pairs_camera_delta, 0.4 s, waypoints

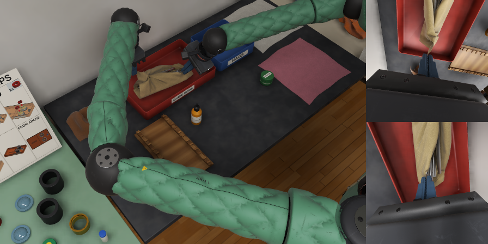R 9 -197 1429, -48 36 80, -55 -83 4, 2. L -174 -178 1309, 0 59 81, 63 63 -46, 1. Base. Camera 1091, 0 -59 -81

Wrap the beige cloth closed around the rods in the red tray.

R: position x=-8 y=-9 z=+6 rotation rx=+3.2 ry=-2.2 rz=+1.6 grip=-2 | L: position x=-7 y=-7 z=+3 rotation rx=+0.1 ry=-0.1 rz=+0.1 grip=+2 | base forward=+0 left=+0 turn_left=+0.0
